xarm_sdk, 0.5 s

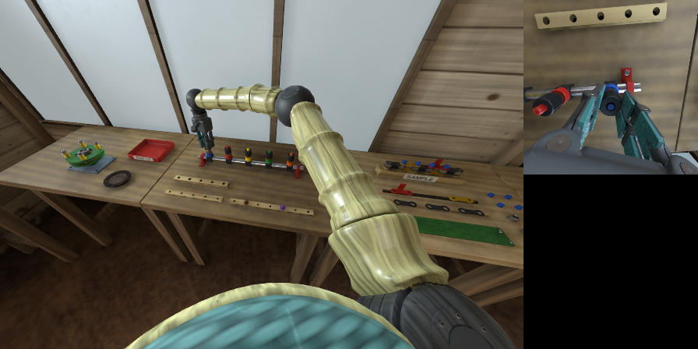R 980 -73 127, 0 1 -100, 80 59 0, 30. Head -22 43. Camera 127 -32 666, 67 -28 -69, -38 -93 0
arm.set_servo_cartesian([980.0, -72.5, 127.0, 179.8, -0.4, 126.5])
arm.set_gripper_position(228)
head.move(-22.3, 43.3)

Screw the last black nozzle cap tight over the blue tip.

arm.set_servo_cartesian([980.9, -72.6, 118.7, 179.8, -0.4, 126.5])
arm.set_gripper_position(166)
